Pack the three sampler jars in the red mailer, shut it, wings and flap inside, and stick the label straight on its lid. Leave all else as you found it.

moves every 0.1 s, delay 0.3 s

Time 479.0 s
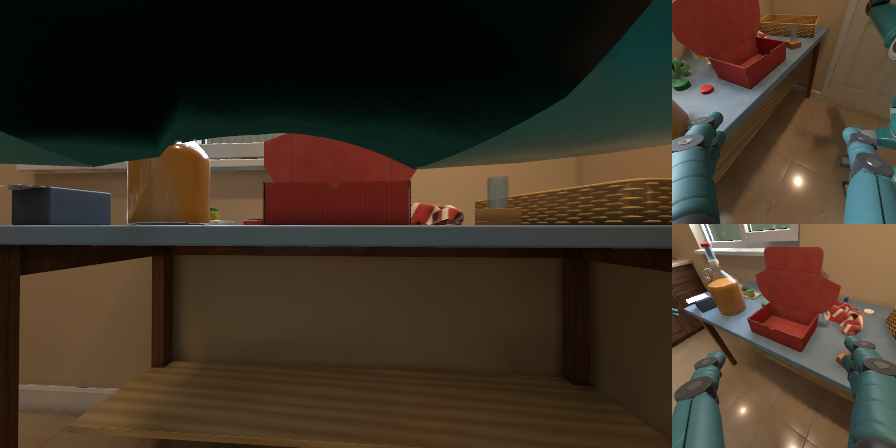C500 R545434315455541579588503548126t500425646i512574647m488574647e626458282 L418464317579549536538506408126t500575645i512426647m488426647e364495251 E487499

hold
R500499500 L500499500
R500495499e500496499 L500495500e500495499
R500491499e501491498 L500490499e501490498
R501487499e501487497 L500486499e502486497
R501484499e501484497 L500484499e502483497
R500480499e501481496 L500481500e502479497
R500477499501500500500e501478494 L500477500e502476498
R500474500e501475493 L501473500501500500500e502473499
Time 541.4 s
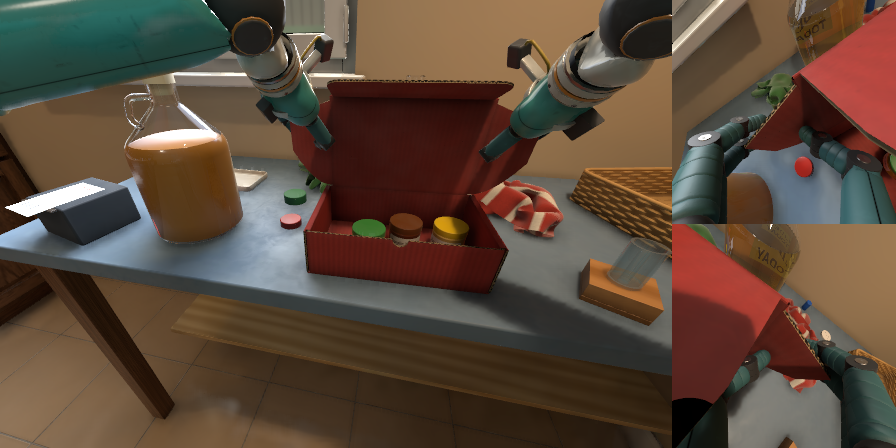C532 R565527351518561577585451519026t500479643i512521645m488525645e607490252 L487528363511561579573549452036t500526644i512474646m488472646e411501290 E512532

R487497493509512505500t500494501i500505501e485512506 L511497488507488493500
R486498492507510506500t500500499 L511499488505490492500m500507499
R487498493506508506500t500506499m500499500 L510499489503493492500t500495500i500505500m500503499
R489499495505506506500t500505500 L509499491503495492500t500494500
R491499495505505506500 L508499492502495492500t500494500i500505500m500502499
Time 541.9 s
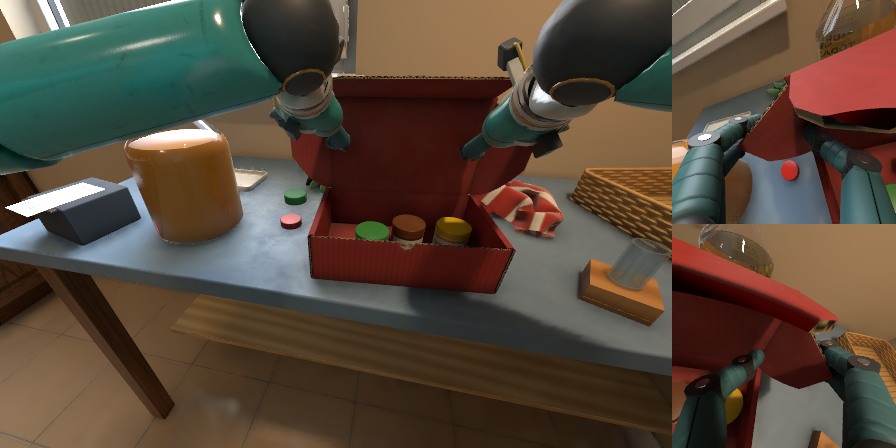C532 R560526347532549581590458490043t500469646i512528646m488532647e601499254 L491527358498549587588543478043t500529646i512472647m488466648e420510288 E512532

R492499496505505507500t500504500 L507500493501495492500t500494500i500500499m500501500
R492499497504505508500t500505500i500499500 L507500495501495491500t500494500m500501500
R493500498503504508500t500505500i500499500e491515496 L506501496500496491500t500494500
R494501498503502508500t500505500e492517493 L505501497500498492500t500494499m500501499
R495501498502501508500t500505500e495515493 L504501497499500492500t500494500i500499501m500501500
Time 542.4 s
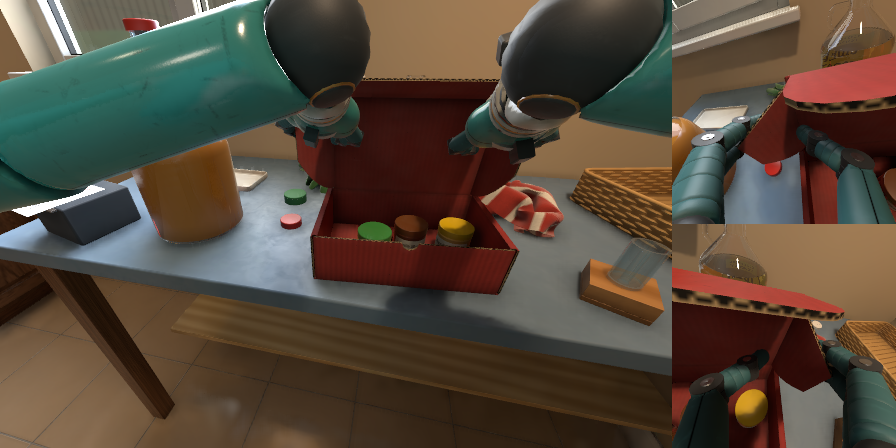C532 R555525345535545582593471476039t500476645i512531647m488532647e596504254 L494526354496545589595529490035t500522646i512475647m488465647e425515286 E512532

R495501499501500508500t500505500i500498499e496513494 L504502497498500492500t500495500m500501500e498503498
R495502500501501509500t500505500m500499499e493517492 L504502499498499491500t500495500m500501500
R495501501502502509500t500505500i500498499e489519491 L505501500499498490500t500495500i500501500m500501500e504510492
R495502501502501509500t500505500i500499499e490517492 L505502499498499491500t500495500m500501500e506514489
R497502500501500508500t500504500i500499500m500499500e494513493 L503502499498500492500t500495500m500501500e504512490
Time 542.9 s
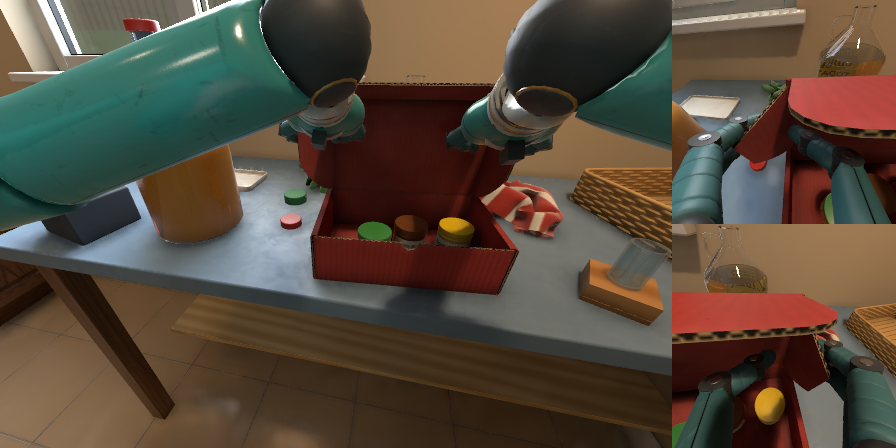C532 R553525344531547583595487472032t500483645i512532647m488534647e593512251 L496526352500547588599513493030t500513646i512472647m488461647e426518284 E512532

R498502500500499505500t500505500m500499500 Lt500498499i500503499m500502500
Rt500504500i500499500m500499500 L501501501499501498500t500492495i500510497m500509499
R499501501t500505500i500499500m500499500 L501501501t500484490i500517495m500517497
Rt500501499i500498499m500498499 Lt500479487i500520494m500522496
Rt500508495i500491498m500491498 Lt500485491
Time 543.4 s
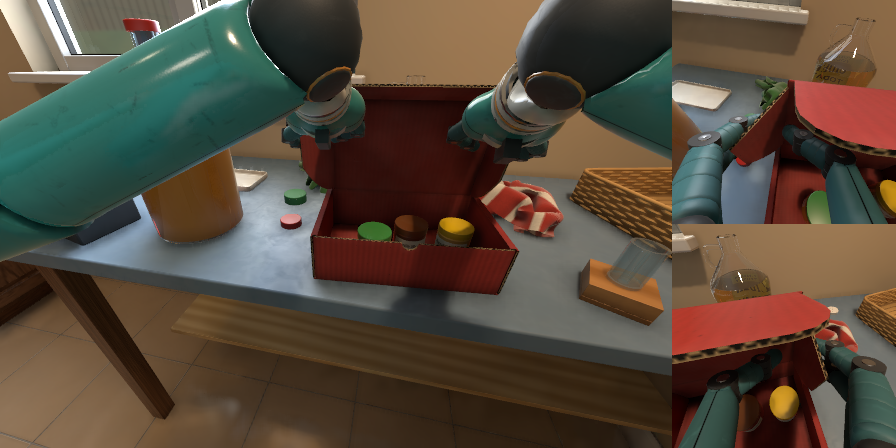C532 R551525344526548584595500470027t500490645i512533647m488536647e590519247 L497526351505548588600500495024t500507645i512473647m488460647e427523280 E512532

Rt500516490i500483496m500483496 Lt500490495i500516495m500514497
Rt500521487i500478494m500478495 Li500516495m500513497
Rt500515491i500482495 Lt500490495i500517495m500513497
Rt500510496i500484496m500487497 Lt500489494i500518494m500513497
Rt500509496i500484496m500488497 Lt500488493m500514497
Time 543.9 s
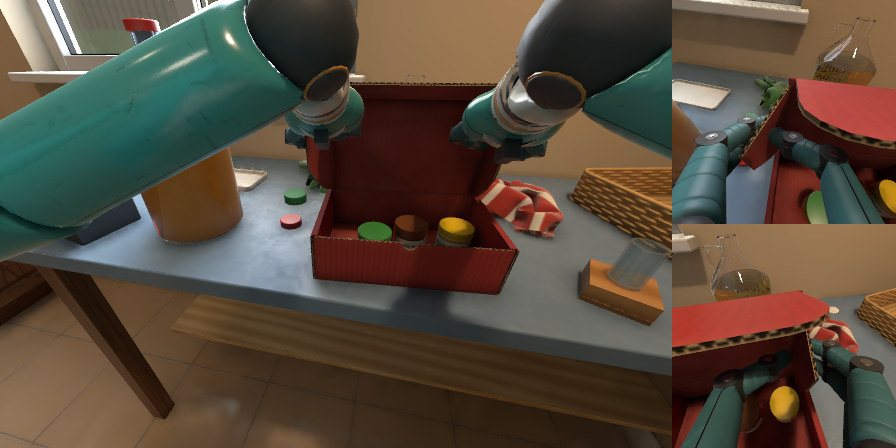C532 R551525344526548584595500470007t500503639i512527645m488527645e590519247 L497526351505548587600499494000t500492637i512482645m488474645e427523279 E512532

Rt500510495m500487497 Lt500487492i500519492
Rt500511494i500482494m500485496 Lt500486491i500520492m500515496
Rt500512493 L501502501
R498501501t500513493i500481494m500484496e496503500 L505501501
R498500502t500513492i500480494m500483495e493506499 L509501502
R497501502e492507499 L512501502
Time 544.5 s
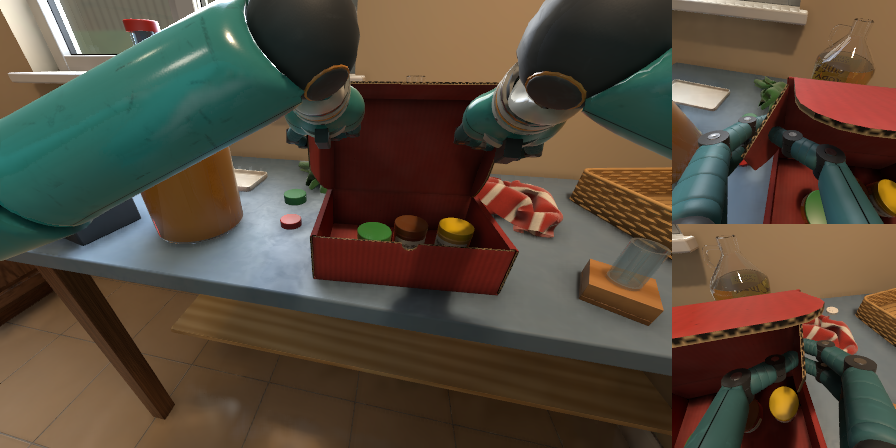C532 R552525344526548584595500470000t500508638i512523646m488522645e590519247 L497526351506548587600499494000t500492639i512482646m488474646e427523280 E512532

R497501502t500513491i500479493e493506499 L513501500i500522491
R498501501e495504499 L511501499
R498502500 L508501499t500486490i500524490m500511497
L506501499
Lt500485489i500525490m500509498
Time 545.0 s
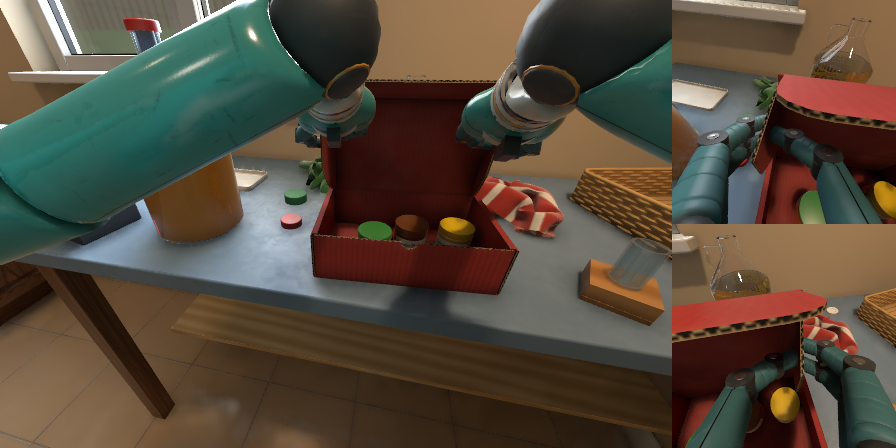C532 R551525344527548583595500470000t500508640i512523646m488522645e587521246 L500526352505548587600500495000t500492640i512480646m488476645e431523280 E512532

Rt500515489i500480493m500484495
hold
hold
hold
R497502500 L506502499e504504497
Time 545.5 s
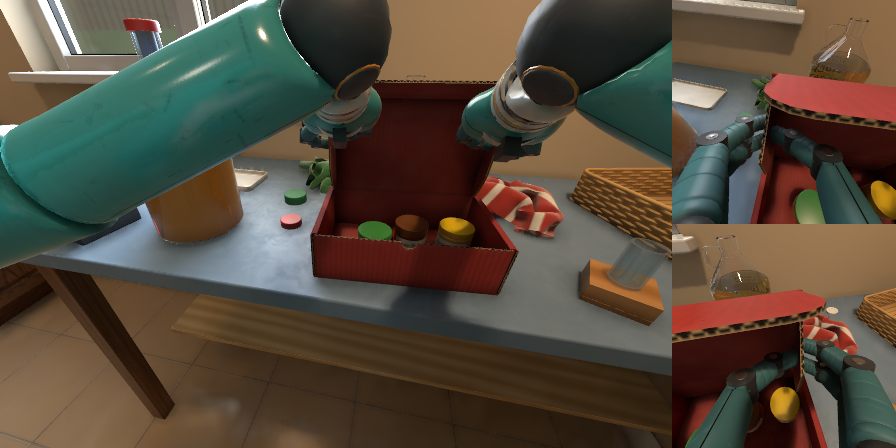C532 R552525344527548584595500469000t500508640i512523646m488522646e587522246 L501526351504548587600500495000t500492641i512479647m488477645e432523280 E512532

R496503499500499500500 L507502498501501500500e507507494
R495504497502499500500 L506504495502501500500t500484488e505510491
R495505494504499500500 L506505492504502500500e502511489
R494508491505499499500 L505507489505502500500e498513486
R494510490507499499500e497516482 L503510487507502499500e497516482
R495512488508498499500e493523475 L503512486508502499500t500484487i500528489m500508498e497521475
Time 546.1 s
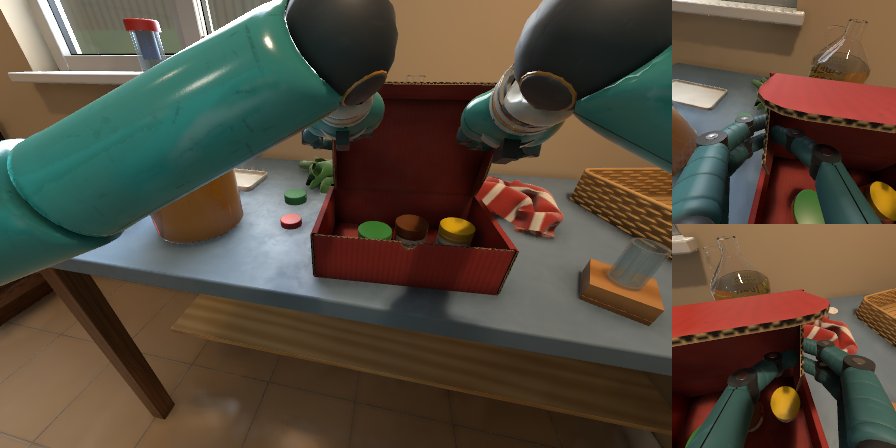C532 R551525344527547584595500469000t500508640i512524647m488522646e587523245 L502526351504547588600499496000t500492641i512478647m488477645e433525278 E512532

R495514487509498499500e490526471 L502515485508502499500e499523471
R495516487509499499500t500515488e488525469 L502516485509501499500e499523469
R495517488509499499500e486524468 L503518486509501499500e499521467
R495517490509499499500e485522468 L503519487509502500500e500519467
R495518491509498499500e485519469 L503520488509502500500e499517468
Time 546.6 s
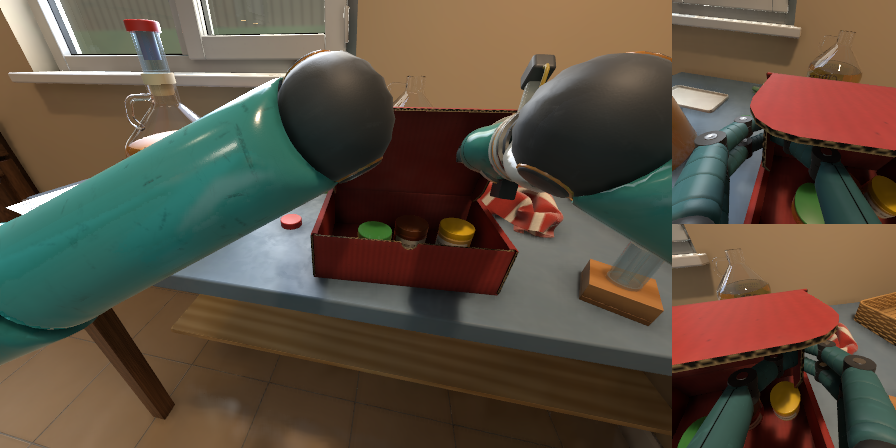C532 R550529338528534590595503469000t500509641i512524646m488522646e585532235 L502530345505534594600498495000t500491641i512477647m488477646e432534267 E512532

R496517492508498499500e487515473 L502519490507502500500e499513473
R498514494507499499500e490511479 L502517492506502500500e499509479
R499511497505499499500e491508484 L501514495504502500500t500483486m500507498e499506483
R499510498503499499500t500516487m500486495e492506487 L502513496503502500500e500505486
Re496503493 L502509498
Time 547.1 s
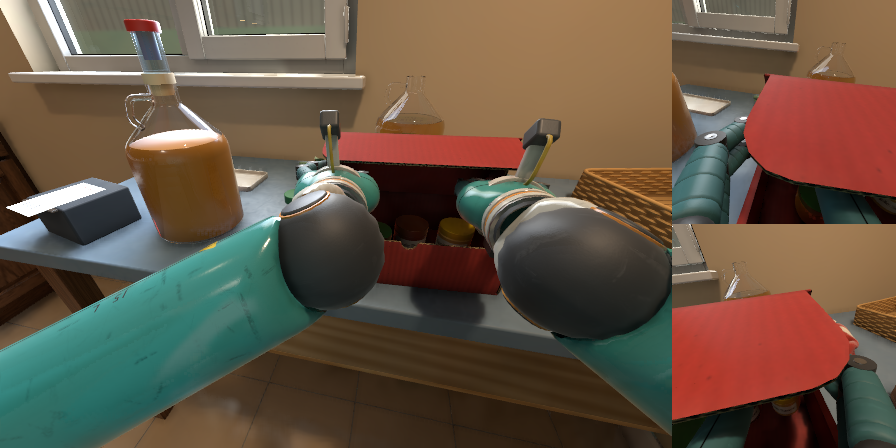C532 R549537332529517594595506470000t500508641i512524646m488521646e577543219 L501537338505516599600497495000t500492641i512478646m488477646e431544251 E512532

hold
hold
Lm500509497
hold
Rt500511494i500485496m500488496
